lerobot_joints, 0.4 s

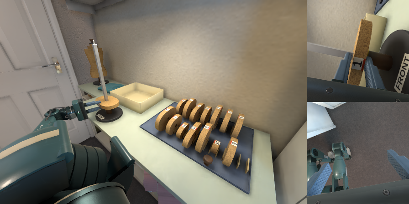R joints 0 106 30 120 -60 106 -141, 301 -358 222, 0 0 -100, 0 -100 0, 110. L joints 132 137 -106 68 -34 71 2, 213 715 98, 100 -10 1, 1 0 -100, 26. Torso joints 249. Base. Head 50 28. Camera 88 70 425, 57 68 -47, 77 -64 0
{"right_j1.pos": -0.1, "right_j2.pos": 105.9, "right_j3.pos": 29.9, "right_j4.pos": 120.5, "right_j5.pos": -60.2, "right_j6.pos": 105.9, "right_j7.pos": -141.0, "right_grip.pos": 100, "left_j1.pos": 132.3, "left_j2.pos": 136.7, "left_j3.pos": -105.8, "left_j4.pos": 67.6, "left_j5.pos": -33.5, "left_j6.pos": 71.1, "left_j7.pos": 2.4, "left_grip.pos": 24, "t1.pos": 248.8, "forward.pos": 0.0, "left.pos": 0.0, "turn_left.pos": 0.0, "pan.pos": 50.0, "tilt.pos": 28.1}

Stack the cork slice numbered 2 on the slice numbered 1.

{"right_j1.pos": 0.0, "right_j2.pos": 105.8, "right_j3.pos": 29.8, "right_j4.pos": 120.5, "right_j5.pos": -60.2, "right_j6.pos": 105.9, "right_j7.pos": -141.0, "right_grip.pos": 100, "left_j1.pos": 128.6, "left_j2.pos": 137.8, "left_j3.pos": -101.8, "left_j4.pos": 65.0, "left_j5.pos": -32.3, "left_j6.pos": 76.6, "left_j7.pos": 1.4, "left_grip.pos": 24, "t1.pos": 248.8, "forward.pos": 0.0, "left.pos": 0.0, "turn_left.pos": 0.0, "pan.pos": 49.9, "tilt.pos": 28.0}
